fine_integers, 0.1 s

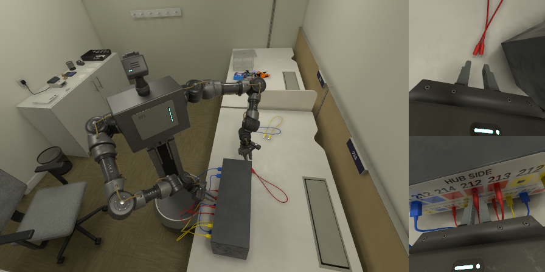R 477 86 136, 47 52 -71, 74 -67 0, 11. L 359 447 85, 25 3 -97, 15 -99 0, 27. Base. Camera 925 -137 1127, -63 31 -71, 52 85 -9
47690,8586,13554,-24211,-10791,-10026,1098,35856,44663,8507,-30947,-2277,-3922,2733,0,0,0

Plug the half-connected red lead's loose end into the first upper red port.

48610,9717,13727,-24052,-10651,-10240,44,36049,44865,8296,-30983,-2285,-3885,2733,3,0,1
